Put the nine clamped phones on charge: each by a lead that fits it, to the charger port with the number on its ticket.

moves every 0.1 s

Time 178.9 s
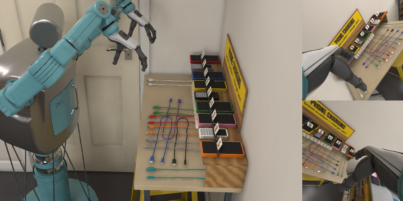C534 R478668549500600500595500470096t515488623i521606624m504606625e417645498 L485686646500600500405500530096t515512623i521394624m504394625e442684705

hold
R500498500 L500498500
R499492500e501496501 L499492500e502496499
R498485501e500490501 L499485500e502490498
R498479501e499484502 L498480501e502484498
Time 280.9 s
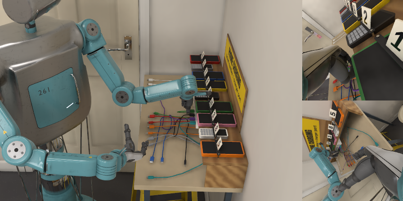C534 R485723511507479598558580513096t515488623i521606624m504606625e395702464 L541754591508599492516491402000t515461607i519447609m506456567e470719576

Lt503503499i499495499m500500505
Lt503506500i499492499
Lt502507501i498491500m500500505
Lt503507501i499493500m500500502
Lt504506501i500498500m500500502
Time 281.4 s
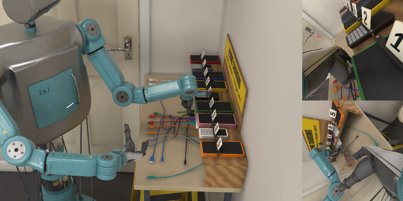C534 R485723511507480598558580513096t515488623i521606624m504606625e395702464 L541753592508599492516491402005t515467605i518438607m507457573e470719576

Lt504504501
L500498499500500497500t505504501
L497493499501500492500t505503501
L491489500502503489500t505502501
L482488502504510489500t502500501
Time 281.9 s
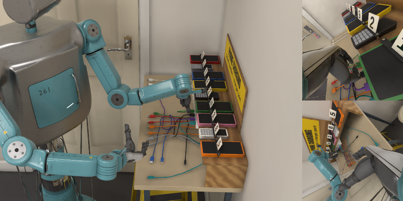C534 R485723511507479598558580513096t515488623i521606624m504606625e395702464 L539750592519598493511491401008t520470606i518438607m507457574e465722576

L475489503505515491500t498498500
L474489503505516492500t497497500e461520523
L477491502505515493500e468516528
L482494502504512495500e474511522
L489496501502508497500e483505512
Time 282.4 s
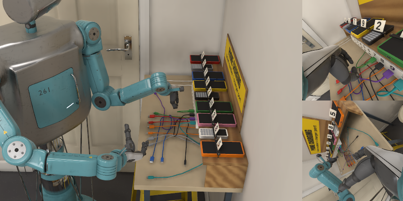C534 R485723511507479598558580513096t515488623i521606624m504606625e395702464 L527745593530595495485500401005t518467606i518438607m507457574e446731586

L495499500
hold
hold
hold
hold
B494507500
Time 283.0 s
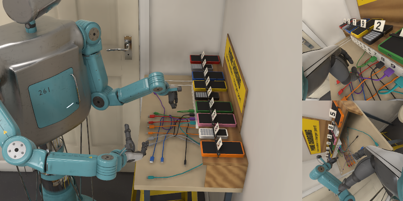C534 R485723511507479598558580513096t515488623i521606624m504606625e395702464 L527745593531595495484500401005t518467606i518438607m507457574e444731587

B485518500
B478527501
B478528501
L500500501 B484520500
hold
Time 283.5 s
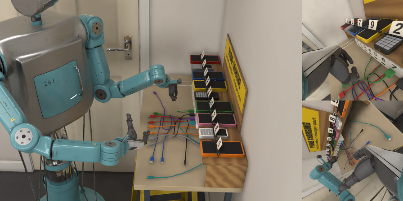C534 R486723528507480598558580512096t515488623i521606624m504606625e395702480 L528745609530595495484499401005t518467606i518438607m507457574e445731603

hold
hold
hold
hold
hold
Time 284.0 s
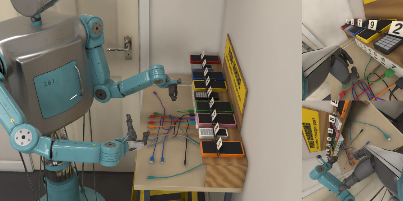C534 R486723527507480598558580513096t515488623i521606624m504606625e395702480 L527745608530595495484500401005t518467606i518438607m507457574e445731602

hold
L495500512500499501500t500502500i499499500
L490501526500499502500
L485501538500498503500
L482501547501498504500
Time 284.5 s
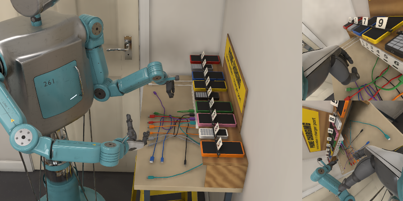C534 R486723526507480598558580513096t515488623i521606624m504606625e395702480 L523745618528596495486499401007t518469606i518437608m507457574e442732607

L479502553501497504500e486503529
L478502556501497504500e485501531
L477502557501497505500e484499530
L478503557501497505500e484498528
L478507556501497504500e483497526
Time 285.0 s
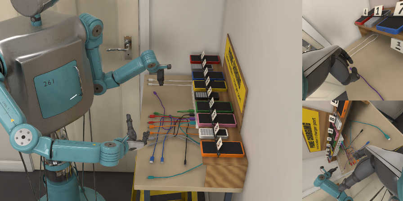C534 R486723526507480598558580513096t515488623i521606624m504606625e395702480 L511747647520598498490500400007t518469606i518437608m507457574e433732622

L477510556501497504500e481496524
L477514555501497505500e481495523
L477516555501497505500e482494522
L477517555501497504500e483493521
L478517553501497504500e485492520
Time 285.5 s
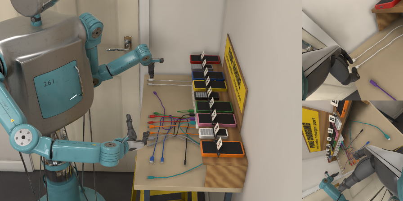C534 R486723526507480598558580513096t515488623i521606624m504606625e395702480 L498754676512599499496500400007t518469606i518437608m507456574e423730634

L480515548501497503500
L482513542500498503500
L486511532500498502500
L490507523501499502500
L495503512501499501500
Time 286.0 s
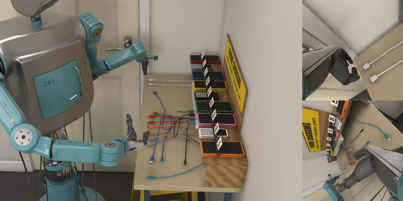C534 R486723526507480598558580513096t515488623i521606624m504606625e395702480 L489761696507600500499500400007t518469606i518437608m507456574e420726641

hold
hold
hold
hold
hold
hold
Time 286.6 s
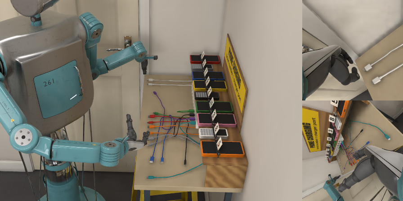C534 R486723526507479598558580513096t515488623i521606624m504606625e395702480 L489761697507600500500500400007t518469606i518437608m507456574e420726642

L506505499
L513510498500501500500
L519514498
L522515498500501500500
L521517498500501500500
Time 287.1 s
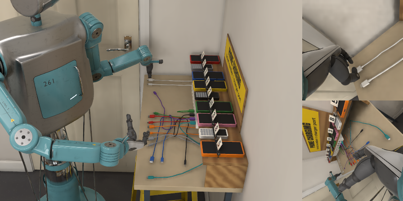C534 R486723526507480598558580513096t515488623i521606624m504606625e395702480 L497767696507600500499500400007t518469606i518437608m507456574e426727641

L518519498
L511519498500501500500
L504516500
L501509500
L500503500
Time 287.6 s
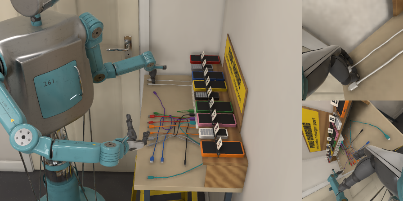C534 R486723526507480598558580513096t515488623i521606624m504606625e395702480 L501775696507600500498500400007t518469606i518437607m507456574e430728640

hold
hold
Lt500495500i500505500
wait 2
Li501505500
Lt500499500i501505500
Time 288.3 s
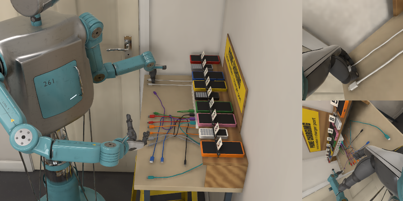C534 R486723526507479598558580513096t515488623i521606624m504606625e395702480 L501775696507600500498500400000t518464606i518442608m507457574e430728640

Lt500499500
Lt500498500i500505500
Lt500497500
Lt500502500i499500500
Lt501497498i501503498
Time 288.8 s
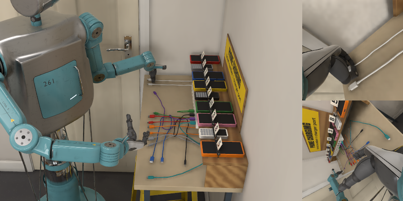C534 R486723526507479598558580513096t515488623i521606624m504606625e395702480 L501774696507600500498500400000t518463607i519447608m507457574e430728640

Lt501494496i502506496m500500497
Lt501491496i502508496
Lt501493497m500500497
Lt500496498i499504498m500500497
Lt500497499i498503499m500500497
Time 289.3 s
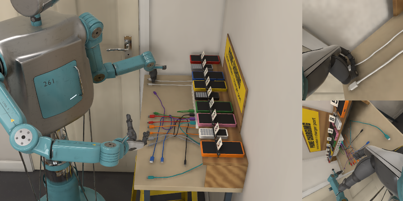C534 R486723526507479598558580513096t515488623i521606624m504606625e395702480 L501775696507600500498500400000t518462606i522449607m507456571e430728640

Lm500500497
hold
L500499499
L501491498e498499504
L503483494
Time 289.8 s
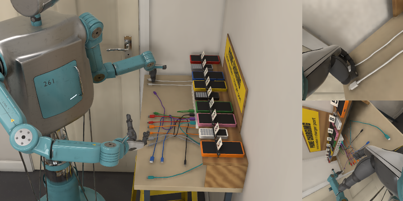C534 R486723526507479598558580513096t515488623i521606624m504606625e395702480 L501773695507600500498500400000t517463606i520448608m507456567e430728641

L509484483
L515492470
L518498462
L518501461
L516504462
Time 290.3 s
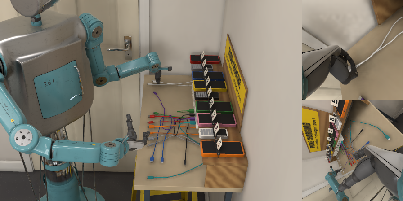C534 R486723526507479598558580513096t515488623i521606624m504606625e395702480 L509769681507600500498500400000t517463606i520448608m507456567e435730635

L512508466
L503512478
L494514491
L493510498
hold
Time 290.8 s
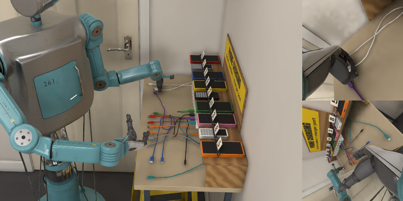C534 R486723526507480598558580513096t515488623i521606624m504606625e395702480 L510774671507600500498500400000t517463606i520448608m507456567e434731629

hold
hold
Li500502498m500500502
Lt500501499i499497499m500500504
Lt500505501i498491500m500500506
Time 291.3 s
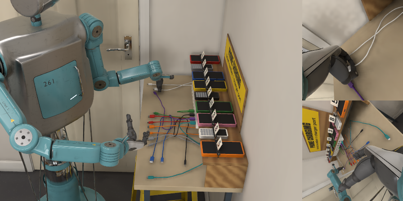C534 R486723526507479598558580513096t515488623i521606624m504606625e395702480 L510774671507600500498500400000t517463606i519448608m507457569e434731629

Lt500506500i498489500
Lt500506500
Lt500503500
Li500499500m500500501
hold
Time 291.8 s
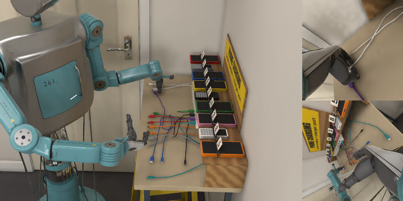C534 R486723526507479598558580513096t515488623i521606624m504606625e395702480 L510774671507600500498500400008t517469606i518437608m507457574e434731629

L500496500e499499504
L500490500
L500483500
L500479500
L501479500
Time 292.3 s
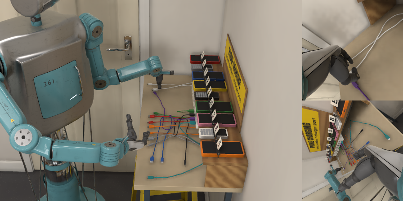C534 R486723526507479598558580513096t515488623i521606624m504606625e395702480 L510767671507600500498500400008t517469607i518437608m507457574e435731630

L500483500
L500490500
L500496500
hold
hold
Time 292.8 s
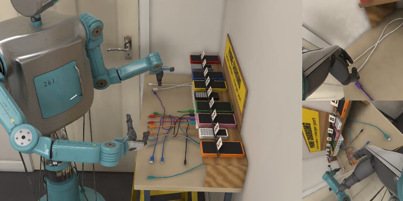C534 R486723526507479598558580513096t515488623i521606624m504606625e395702480 L510763671507600500498500400008t517469607i518437608m507457574e436731631

L501496496500507499500
L502492491499516499500
L503489486498524499500
L504486483498529498500e478494519
L505484481498533498500e477491526
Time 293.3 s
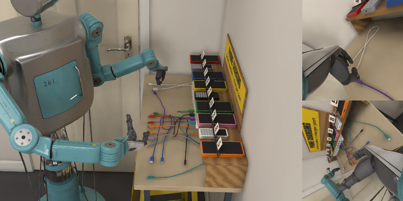C534 R486723526507479598558580513096t515488623i521606624m504606625e395702480 L512758664508600495461499408008t517469607i518437608m507457574e429730635

L505483481498535498500e478483540
L505483480497535498500e481477547
L505483480497535498500e486476541
L506483479497535497500e491478533
L506483479497535497500e496478530
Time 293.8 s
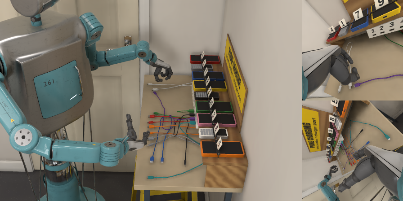C534 R486723526507479598558580513096t515488623i521606624m504606625e395702480 L514749653506599487413499450008t517469607i518437608m507457574e420719655

L506484481497533498500e501479527
L505485484497529498500
L504489488498522498500
L503492492499515499500
L502496496499508500500
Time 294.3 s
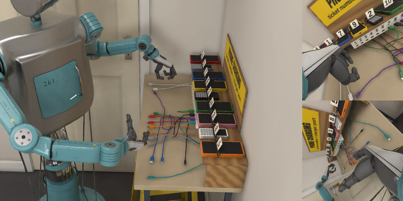C534 R486723526507479598558580513096t515488623i521606624m504606625e395702480 L516743646502598483401500489008t517469607i518437608m507457574e421711666

hold
L500500500
hold
hold
B498503500
B492512500
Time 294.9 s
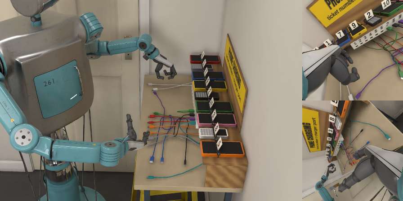C534 R486723527507479598558580513096t515488623i521606624m504606625e395702480 L517742647502598482400500490008t517469607i518437608m507457574e422710667

B485521499
B484522499
B490514500
hold
hold
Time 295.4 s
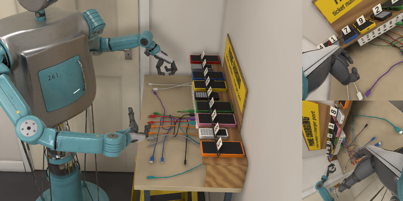C534 R487723537507479598558580513096t515488623i521606624m504606625e396702490 L518743656502598482400500490008t517469607i518437608m507457574e423710677

hold
hold
hold
hold
L500500499500501500500
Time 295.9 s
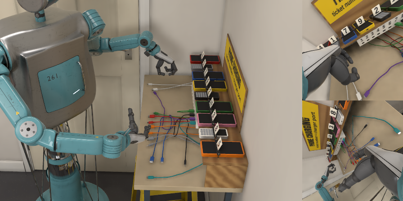C534 R487723536507479598558580513096t515488623i521606624m504606625e396702490 L518743656502598482400500490008t517469607i518437608m507457574e423710676

L500502503499507500500
L500505507499515501500
L499506510498524501500
L499508511498529501500
L500509513497532500500
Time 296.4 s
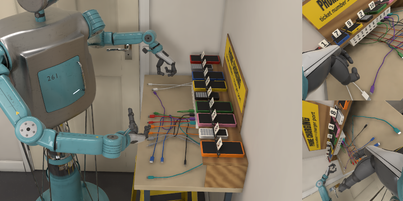C534 R487723536507479598558580513096t515488623i521606624m504606625e396702490 L517745659494598480402499522008t517469607i518437608m507457574e426703683

L500510513497534500500
L499512513497535501500
L498515512498536502500
L498518513498536502500
L497520513498535502500
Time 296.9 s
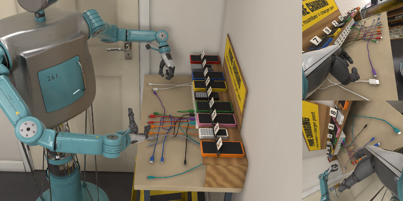C534 R487723536507480598558580513096t515488623i521606624m504606625e396702490 L515754667479596484440500580008t517469607i518437608m507457574e443698686

L497519512499532502500
L497517510500528501500
L498513508500522501500
L498509506500515501500
L499505504500508501500
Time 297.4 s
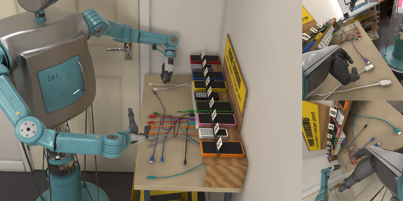C534 R487723536507480598558580513096t515488623i521606624m504606625e396702490 L514761672472596493477500597008t517469607i518437608m507457574e460695682

hold
L500500500
hold
hold
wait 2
L495508499
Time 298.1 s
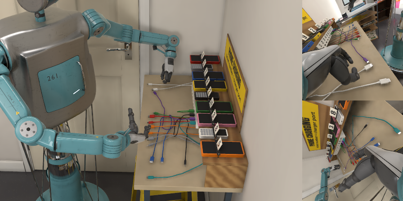C534 R487723536507479598558580513096t515488623i521606624m504606625e396702490 L514761672471596493478500597008t517469607i518437608m507457574e461695682

L490516497500501500500
L487522496
L487524497
L491524498
L497519499
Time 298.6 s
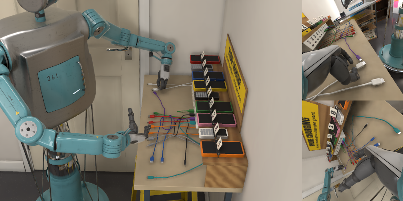C534 R487723536507480598558580513096t515488623i521606624m504606625e396702490 L508772670471596494479500598008t517469607i518437608m507457574e458700680

L500511499
L500504500
hold
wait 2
Lt500495500i500505500
hold
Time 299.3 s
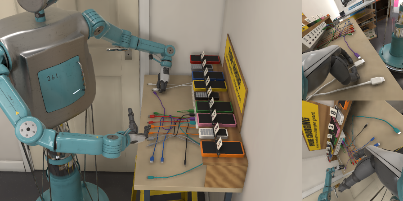C534 R487723536507479598558580513096t515488623i521606624m504606625e396702490 L508774670471596494479500598007t518469606i518438608m507457574e459701679

Li501505500
Li501505500
Li501505500
Lt500499500i500505500
Lt500498500i500505500
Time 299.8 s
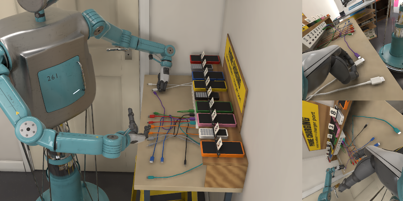C534 R487723536507479598558580513096t515488623i521606624m504606625e396702490 L508775670471596494479500598000t518464606i519446608m507457574e459701679

Lt500497500
Lt500501500i500501500
Lt500497499i501504498m500500499
Lt500497498m500500497
hold
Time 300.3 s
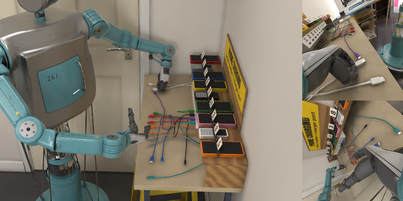C534 R487723536507479598558580513096t515488623i521606624m504606625e396702490 L508775670471596494479500598000t518463606i519448608m507457573e459701679

Lm500500497
Lm500500497
Lt500496499i500504498
L500499500t501495498m500500498
L500488500i501505497
L500476499500499500500
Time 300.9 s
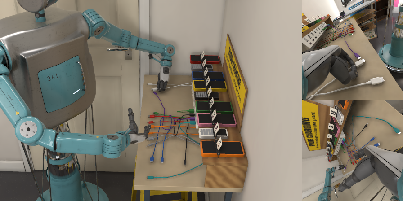C534 R487723536507479598558580513096t515488623i521606624m504606625e396702490 L508773670471596494479500598000t518463606i519448608m507456569e458701679

L502468492500490500500t501496498i501504498
L504468485500479500500
L506473481500472500500
L506480479499469500500t500496498m500500501
L506484477499467500500
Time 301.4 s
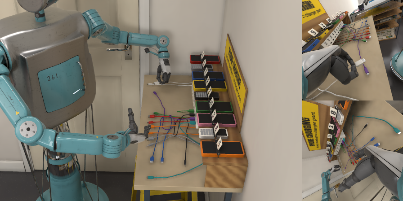C534 R487723536507479598558580513096t515488623i521606624m504606625e396702490 L511758662476596484444499583000t518463606i520448608m507456569e443700685

L506484477499466500500
L506484477499466500500
L505485476499467500500
L505485476499467500500m500500501
L505485475499467500500
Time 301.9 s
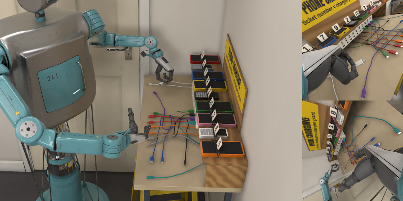C534 R487723536507479598558580513096t515488623i521606624m504606625e396702490 L514750650489596473407499536000t518463606i520448608m507456570e427703683

L506487475499467500500
L507491476499467500500
L509496476500466500500
L510500476500466500500t501494498i501505497m500500499
L510502476500466499500
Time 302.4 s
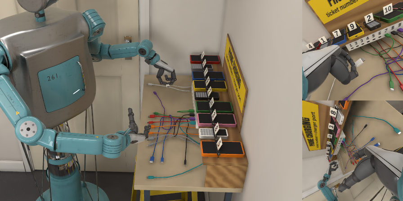C534 R487723536507480598558580513096t515488623i521606624m504606625e396702490 L519746637507595471403500476000t518463606i520449608m507456570e425717668

L510503476500467499500t501493497i501506496
L510504476500467500500e520525454
L510504475500467501500t501492496i501508495m500500499e528516464
L511504476501466500500e532512464
L511503476501467500500t501491495i501509494m500500498e534509462
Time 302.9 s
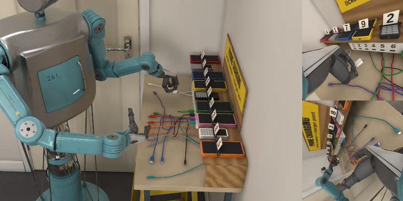C534 R487723536507480598558580513096t515488623i521606624m504606625e396702490 L525748624523595480434500424000t517462606i519449608m507456569e436729645

L511504476500467500500e535506460
L511506478500467500500t501490494i502510493e532503455
L511509484501470500500
L510512490501475500500t501488493i501511492m500499499
L508512495500481500500
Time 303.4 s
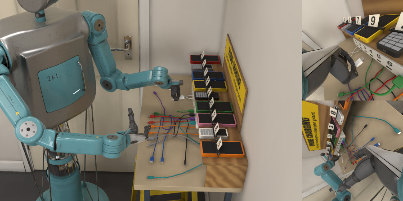C534 R487723536507479598558580513096t515488623i521606624m504606625e396702490 L531752615531595496485500401000t517462606i520449608m507456567e451731624

L506510498500486500500
L504505500500493500500t502487492i502513491m500500499
L501502501500498500500t502489494i502511493m500500498
Lt501491496i501509495m500500497
hold
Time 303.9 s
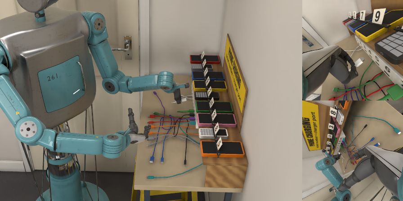C534 R487723536507480598558580513096t515488623i521606624m504606625e396702490 L533755615531595499498500400000t517462607i519449608m507455565e454730619

Lt501491495
Li500509494
hold
hold
L502499500498500504500
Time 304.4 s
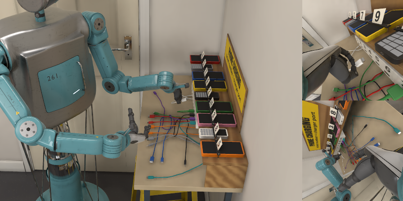C534 R487723536507479598558580513096t515488623i521606624m504606625e396702490 L533755615531595499497500400000t518462607i521449609m507456563e454730619

L504499500497500509500
L505499500496500512500
L505499501496500514500
L505498501496499514500e517491481
L505498501497499512500e513490474
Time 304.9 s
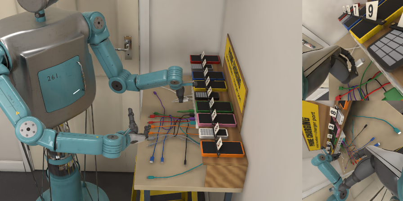C534 R487723536507480598558580513096t515488623i521606624m504606625e396702490 L535754615510599493499493400000t518462607i521449609m507456563e463726614

L505500499498500508500t501489494i500510493m500499499e510492481
L506500499t501490495i500509494
L505500500
hold
hold
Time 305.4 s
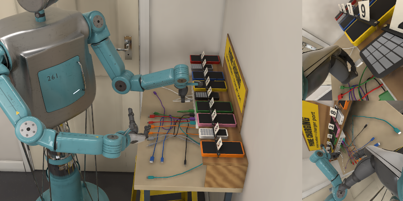C534 R487723536507479598558580513096t515488623i521606624m504606625e396702490 L537754615503600491499491400000t517462607i519449609m507455562e466724609

hold
L501499500
L503498500
L506498499
L507500499
